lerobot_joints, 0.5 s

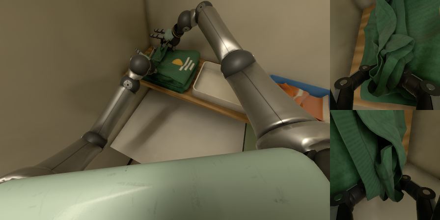R joints 77 11 -41 39 -65 -31 38, 841 -86 1235, 52 36 -77, 42 68 60, 9, tips 0 -17 143, 23 100 132, 0 10 143, -23 100 132. L joints 33 9 -38 108 3 -84 85, 675 18 1230, 79 -11 -61, -47 -75 -46, 8, tips 0 15 142, 23 -98 133, 0 -11 143, -23 -98 133. Torso joints 941. Base. Head -6 59. Camera 125 -8 1652, 51 -6 -86, -11 -99 0
{"right_j1.pos": 76.6, "right_j2.pos": 11.1, "right_j3.pos": -40.6, "right_j4.pos": 39.5, "right_j5.pos": -64.7, "right_j6.pos": -30.8, "right_j7.pos": 37.7, "right_grip.pos": 7, "right_thumb_x.pos": 0.0, "right_thumb_y.pos": -16.7, "right_thumb_z.pos": 142.9, "right_index_x.pos": 23.0, "right_index_y.pos": 100.0, "right_index_z.pos": 131.6, "right_middle_x.pos": 0.0, "right_middle_y.pos": 10.2, "right_middle_z.pos": 142.7, "right_ring_x.pos": -23.0, "right_ring_y.pos": 99.9, "right_ring_z.pos": 131.7, "left_j1.pos": 33.2, "left_j2.pos": 8.6, "left_j3.pos": -38.1, "left_j4.pos": 108.1, "left_j5.pos": 2.8, "left_j6.pos": -83.7, "left_j7.pos": 84.9, "left_grip.pos": 6, "left_thumb_x.pos": 0.0, "left_thumb_y.pos": 14.9, "left_thumb_z.pos": 142.5, "left_index_x.pos": 23.0, "left_index_y.pos": -97.7, "left_index_z.pos": 133.3, "left_middle_x.pos": 0.0, "left_middle_y.pos": -10.5, "left_middle_z.pos": 142.8, "left_ring_x.pos": -23.0, "left_ring_y.pos": -98.2, "left_ring_z.pos": 132.9, "t1.pos": 941.1, "forward.pos": 0.0, "left.pos": 0.0, "turn_left.pos": 0.0, "pan.pos": -6.3, "tilt.pos": 58.8}

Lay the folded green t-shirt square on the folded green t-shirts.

{"right_j1.pos": 76.0, "right_j2.pos": 10.8, "right_j3.pos": -40.3, "right_j4.pos": 39.5, "right_j5.pos": -62.6, "right_j6.pos": -29.7, "right_j7.pos": 36.9, "right_grip.pos": 5, "right_thumb_x.pos": 0.0, "right_thumb_y.pos": -14.1, "right_thumb_z.pos": 143.6, "right_index_x.pos": 23.0, "right_index_y.pos": 89.9, "right_index_z.pos": 139.5, "right_middle_x.pos": 0.0, "right_middle_y.pos": 11.4, "right_middle_z.pos": 144.2, "right_ring_x.pos": -23.0, "right_ring_y.pos": 86.9, "right_ring_z.pos": 140.1, "left_j1.pos": 34.0, "left_j2.pos": 9.8, "left_j3.pos": -38.7, "left_j4.pos": 107.9, "left_j5.pos": 2.7, "left_j6.pos": -83.5, "left_j7.pos": 84.5, "left_grip.pos": 9, "left_thumb_x.pos": 0.0, "left_thumb_y.pos": 14.5, "left_thumb_z.pos": 143.6, "left_index_x.pos": 23.0, "left_index_y.pos": -93.2, "left_index_z.pos": 136.1, "left_middle_x.pos": 0.0, "left_middle_y.pos": -14.4, "left_middle_z.pos": 145.4, "left_ring_x.pos": -23.0, "left_ring_y.pos": -94.0, "left_ring_z.pos": 135.5, "t1.pos": 941.2, "forward.pos": 0.1, "left.pos": 0.0, "turn_left.pos": 0.0, "pan.pos": -6.3, "tilt.pos": 58.8}
